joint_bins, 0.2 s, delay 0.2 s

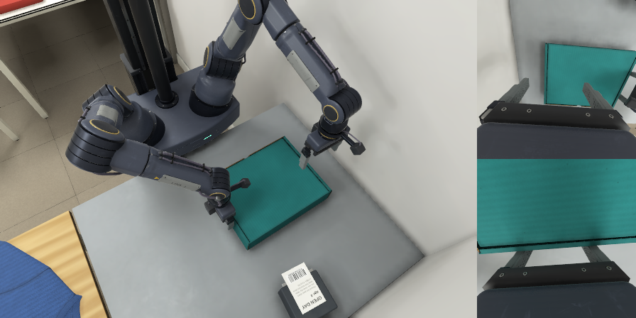R joints -4 55 23 99 -53 50 -29, 450 -40 39, 0 0 -100, 100 2 0, 99. L joints -26 32 -39 83 0 68 -8, 512 267 227, 0 0 -100, 1 -100 0, 110. Torso joints 474. Base. Camera 781 -181 985, -43 27 -86, 52 85 0

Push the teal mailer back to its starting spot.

121 134 129 119 130 132 131 229 128 128 128 128 128 128 128 255 128 128 128 128
